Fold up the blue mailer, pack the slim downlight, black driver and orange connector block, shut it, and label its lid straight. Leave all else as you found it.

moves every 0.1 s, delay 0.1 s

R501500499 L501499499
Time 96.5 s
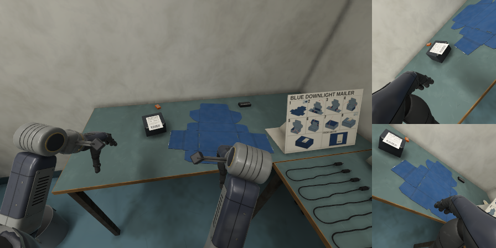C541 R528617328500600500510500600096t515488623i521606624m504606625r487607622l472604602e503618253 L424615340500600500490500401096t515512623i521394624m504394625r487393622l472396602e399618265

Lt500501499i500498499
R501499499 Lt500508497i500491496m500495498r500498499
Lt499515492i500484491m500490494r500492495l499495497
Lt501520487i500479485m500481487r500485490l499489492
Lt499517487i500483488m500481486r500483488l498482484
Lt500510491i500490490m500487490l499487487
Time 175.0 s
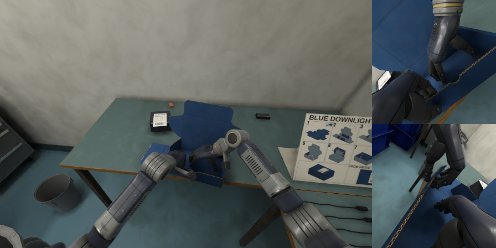C541 R517655355502600500404502527096t515488623i521604625m504606625r488607622l473601604e578616285 L491648347503600507465507407005t515463625i521441625m504444625r487444622l472441609e430633269

Li500505500m500501500
Li500505500l501503500
L500500499t500491498i500502499m500502499r500504500l501504500
Lt502480494i500506497m500505498
Lt503471488i499511494m501508496r501504498l500502500
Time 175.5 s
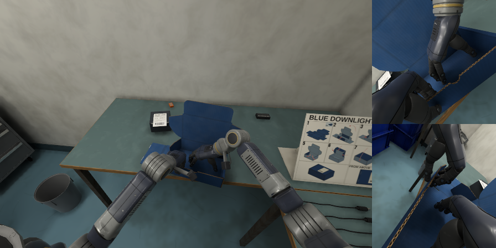C541 R517655355502600500404502527096t515488623i521604625m504606625r488607622l472601604e578616285 L491648347503600507465507407001t515463624i521447626m504447625r487449622l472448609e430633269

Lt503471487i499513494m501508496r501506497
R500500498500499500500 L500500497500499500500r501507497
R501500496500497500500 L501499494500497500500i499514494m500509496r501506497
R501499493500495500500 L503499489500495500500
R502499490500494500500 L505500484500493500500
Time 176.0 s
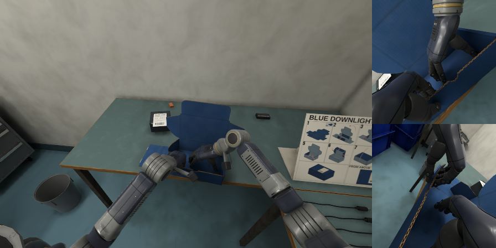C541 R517655355502600500403502525096t515488623i521604625m504606625r488607622l472602604e578616285 L491648346502600507466507406000t516459624i521446625m504448625r487450622l472449609e431633269

R503499489500492500500 L505500481500492500500
R503500489500492500500 L506499481500491500500
R502500490500493500500 L505499483500492500500
R501500492500494500500 L504500487500495500500t502474488i500515493r501503499
R501499495 L502500493500497500500
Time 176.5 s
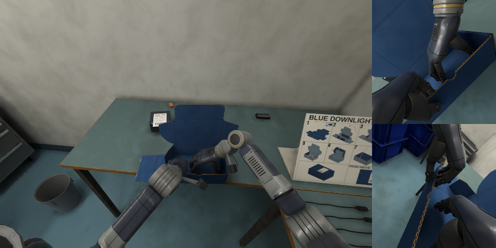C541 R518655350501600500401501512096t515488623i521604625m504606625r488607622l472602604e579617283 L494648337502600507480507402000t516459624i520446625m503449625r487451621l472449609e435636262

R500499497500499500500 L500500497
Lt500486495i499508497m501504498r500501499
Lt499500500i499500500m500500501r499500500
Lt500501500i499498500m500498500r500498500l500498500
Lt500502500i500497500m500497500r500497500l500497500
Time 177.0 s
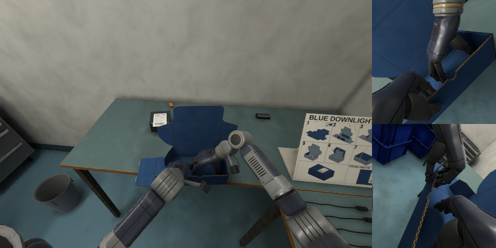C541 R519655348501600500400501509096t515488623i521604625m504606625r488607622l472602604e580617283 L495648336501600507483507402000t516460625i521444626m503448626r487451622l472449609e436636261

Lt500503499i500497499m500496499r500496500l500495500
Lt500508500i500493500m500491500r500492500l500488500
Lt499511500i500491500m500488500r500487500l500486500
Lr500490499l500489500
Lr500491500l500493500
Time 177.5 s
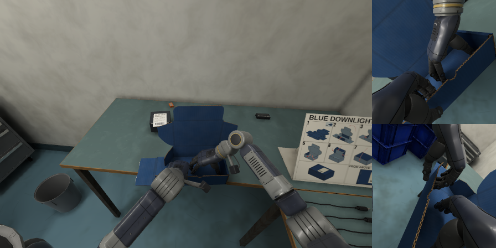C541 R519655348501600500400501509096t515488623i521604625m504606625r488607622l472602603e580617283 L495648336501600507483507402019t515470624i521436625m503437625r487439622l472435609e436636261

hold
hold
hold
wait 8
L500500498
hold
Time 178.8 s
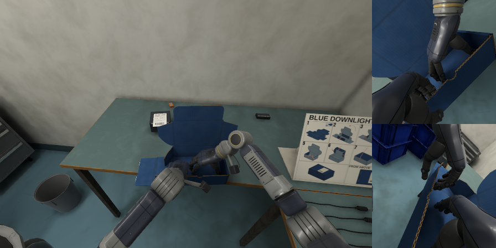C541 R519655348501600500400501509096t515488623i521604625m504606625r488607622l472603603e580617283 L495648336501600507483507402024t515473624i521434625m503434626r487433622l472431609e436636261

hold
L499499499
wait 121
R498499506500501500500t500501501i501500500m500499500r500498500l500501500 L500488499t500505500i500495500m501495500r500495500l500495500e493496518
R496499513500502500500 L500477499t500513500i500487500m501487500r500488500l500487500
R495498516500503500500 L500473499t500521500i500480500m500482500r500483501l500480500
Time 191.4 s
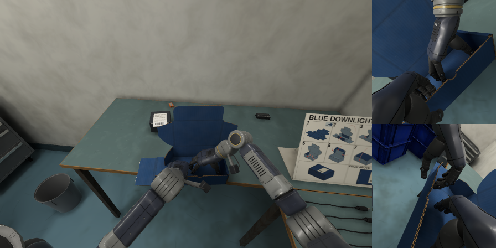C541 R518655350501600500400501509096t515488623i521604625m504606625r488607622l472603603e579617284 L495646335501600507483507402026t515474624i521433625m504433626r487432622l472430609e435636264

R495499515500503500500i500501500m500499500 L498475500t500525500i500475500m500479500r500478500l500479497
R497503508 L490483503499498500500t500525500i500476500m500475500r500473500l500481494
R499508501 L481493506499496500500t500526495i500474495m500474497r500475496l500481490
R500513499l500499500 L476498509499495500500t500521493i500481493m500480495r500481496l500483490
R500516499 L476499509498495500500i500489494m500486494r500487495
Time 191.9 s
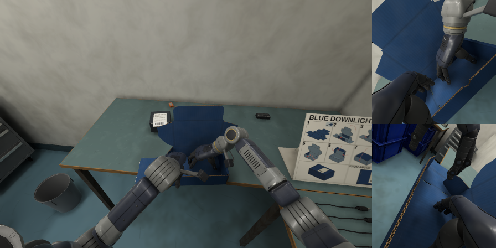C541 R517656356501600500401501513096t515489624i521604625m504605625r488605622l472604602e577614288 L490636337501600506486506401096t515508624i521395625m504398625r487397622l472399604e433633273

R501514498l500499501 L476500510498495501500i500494496
R501513498l500499501 L475501511498495501500i501496497l499496497e492498501
L475501512498495500500i501496497m500499500r500499499
Rm499501502l500501500 L475500512498495500500i501496497
L475500511498495500500i500496497l499497497
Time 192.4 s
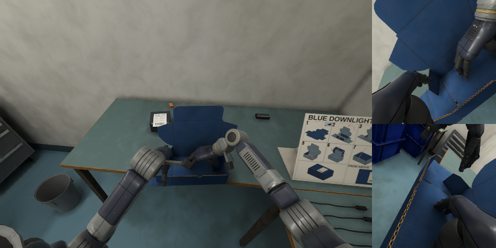C541 R516658357498600502401498513096t515489623i521604625m505604624r488605622l472602604e576616288 L477636343500600503495503400096t515522618i521389622m504384620r487384617l473390599e430632273

L476501510499495500500i500496497
Rm498502503 L481506508499496501500i500496497
Rt500501501 L487512506499497501500i500496497l499497497
Rm498503503 L494519503i500496497
L498524501i500496497
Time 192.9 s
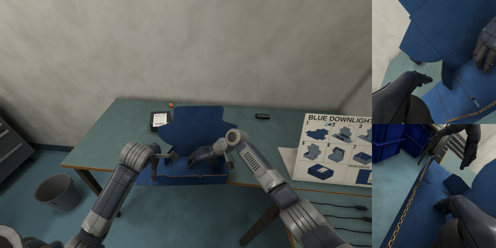C541 R516658357498600502401498513096t515489623i521604625m505603625r488605622l472602604e576616288 L466638348500600500503500400096t515522618i521389622m504384620r487384616l473390598e428633271

L500526500i500496497
L500524501t500496503i500503501m500505503r500504503l499506504
Rm497504501 L501513504t500495503i500506502r500505503
L503501508t500492505i500508503m500509505r500508505l500507504
L506497513t500489504i501504501m500508502r500510503e488494520
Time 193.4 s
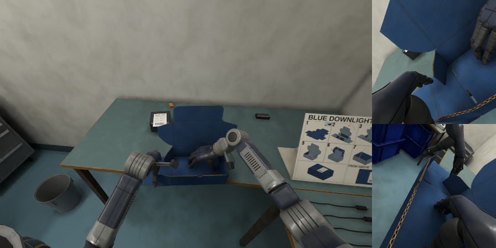C541 R516658357497600502401497513096t515490623i521604625m505603626r488605622l472602604e576616288 L465650349500600500504500400096t515519620i520395624m504388622r487387619l472396603e433636262

Rm497504501 L509498515t500493502i501502501m500501500r500509502
L513499514t501485503i500506501m500502500r500507500l499499500
Rm497505501 L518500511t501485503i500506501m500502500
L520501507t502479503i499510502m500505501
L520502503t501482503i500510501m500509502r500503500l500502501
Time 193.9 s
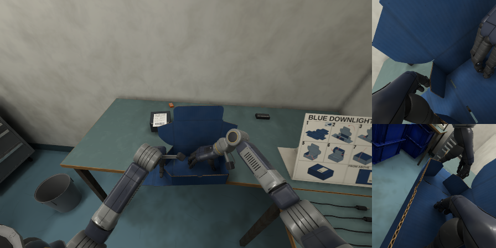C541 R516658357497600502401497512096t515490623i521604625m504603626r488605622l472602603e576616288 L472649355500600500504500400088t514503624i521405627m504394624r487399621l472400605e429632274

Rt500500499 L519502495t501480501i500513499m500509502r500505500l500504502
Rt500499499 L518501490t501486500i500510498m500508501r500506500l500504502
Rt500497498m496506500 L517500494t501489499i500506498m500505500r500505500l500504502
Rt499496498 L516500500t502490496i500504499m500510499r500502500l500502501
L515500503t501500497i500498500m500508499
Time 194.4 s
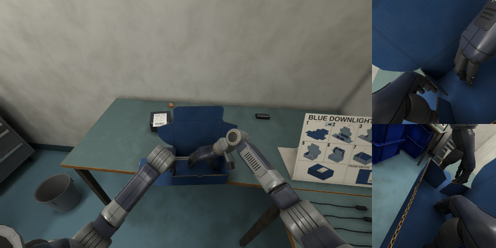C541 R516658357497600502401497512096t515490623i521604625m504603626r488605622l472602603e576616288 L481649354500600500504500400049t515477627i520421627m504405626r487405621l472404607e431631278

L514500504t501506498i501495500m500504499
L514500504t500513501i501492500m500498500l500499500e502494514
L514500503t500510500i501499499m500504500r500508501l500505501
L513500502t500517500i500493499m500499500r500504500l500503501
Rt501499500 L510500501t501511499i500498499m500502500r500506500l500505501
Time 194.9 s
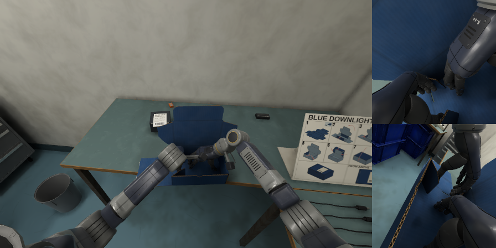C541 R516658357497600502401497512096t514487621i521604625m504604625r488605622l472602603e576616288 L490649355500600500504500400052t515482625i521417626m504413625r488408621l472407608e433628285

L492500500t501519499i500490500m500491500r500494500l500494498
L474500499t501510499i500497500m500496500r500499500l500496499
L470500496t501517499i500490500m500488500r500491500l500492497
Rm496505502 L473501496t501518497i500486499m500488500r500489500l500492496
L475501503t501517496i500485499m500490500r500490500l499491496
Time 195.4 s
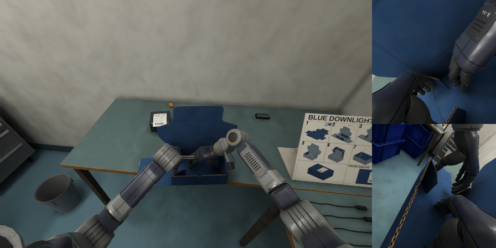C541 R516658357497600502401497512096t515486621i521604625m504604625r488605622l472602603e576616288 L484649355500600500504500400078t515501624i521409626m504407625r487408622l473408608e432630280

L476501510t500511496r500494500l499493497
Rt500502502 L484501509t499498501i500500501
Rt500503502 Lt499492503i500503501
Rt500503502
Rt500504501m497506500 L499500500t500495502
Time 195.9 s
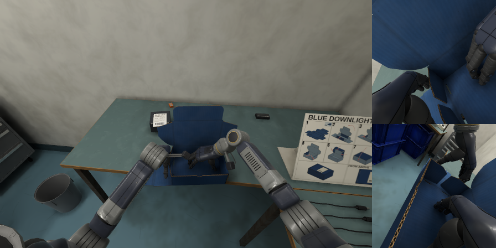C541 R516658357497600502401496512096t515486622i521604625m504604626r488605622l472602603e576616288 L475649357500600500504500400096t515514622i521397625m504398625r487397622l472398604e430631276

Ri500499500m498504500 Lt500498501
Rt500510503i500496501m500499500
Rt500519505i499493502m500495501 L498501500500501499500t500494501i500504500m500504500r500503500l500503502e496500498
Rt500516504i499495502 L491501495503510496500t500488500i500512500m500512500r500511500l500509504
Rt500512503i500498501m499497501 L483499491507519493500i500511500r500511500
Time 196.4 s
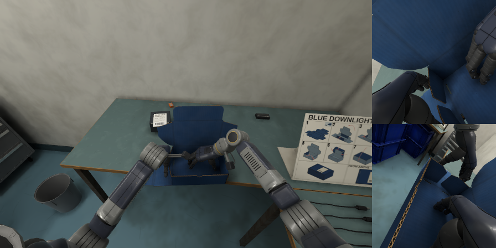C541 R516658357498600502401497513096t515488623i521601626m505605624r488605622l472602603e576616288 L475650357500600500503500400094t515508624i521399626m504398625r487398622l472399604e429631276

Rt500507502i500501500 L481498489509523492500t500493499i500510500m500512500r500511500l501507503
Rt500504501m499499501 L480499490509523492500t500493499i500511500m500512500r500511500l501510502
Rt501503501i500502499 L480499491509523493500t500489500i500511500m500512500r500511500
Rt501503501i500503499 L480499491509523493500t500488500i500510500m500505500r500510500
Rt501502501 L480500490509523492500t500491500i500505500m500505500r500505500l499504500
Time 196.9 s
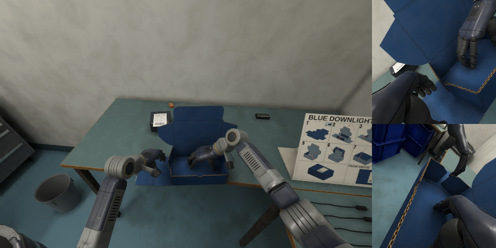C541 R516658357498600502401498513096t514490624i521600626m505604624r488605622l472602603e576615288 L466649352516598512465518408059t515492624i521418626m504418626r487416622l473415609e435637254

Rm499500502 L480500490509524492500t500497500r500504500l499505500
Rt501502501 L480500490509524493500t500501500i500501500m500501500l500504500
L480499491509524492500t500494499i500505499m500502499
Rt500501500 L480499491509524492500t500499500i500500499m500501500e469493509
Ri500504499 L480499491509523492500t500499500i500499500e466490511
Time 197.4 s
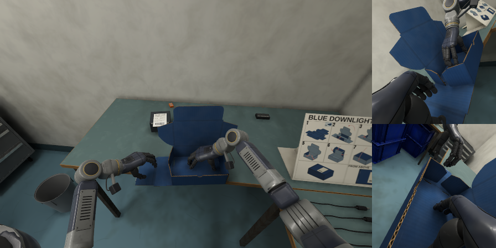C541 R516658357498600502401498513096t515490624i521600626m505604624r488605622l472602603e576615288 L456648346537591517434539436045t515484624i521424626m504423625r488423622l473420609e432636253

L481500491509523492500
L481500491509524492500
L481499492508524492500
L482503493508521493500
Rm499501501 L484523496505513496500
